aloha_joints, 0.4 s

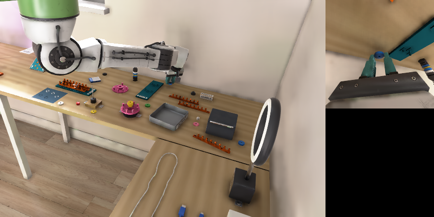R joints 18 77 -99 55 97 -51 -28, 1044 124 39, 23 39 -89, -87 50 0, 26. Torso joints 385. Base. Camera 7 -635 684, 66 51 -55, 64 -76 7
[0.322, 1.352, -1.732, 0.959, 1.698, -0.887, -0.484, 0.28, 0.385, 0.000, 0.000, 0.000]

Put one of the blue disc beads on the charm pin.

[0.415, 1.390, -1.751, 1.181, 1.658, -0.900, -0.426, 0.00, 0.385, 0.000, 0.000, 0.000]
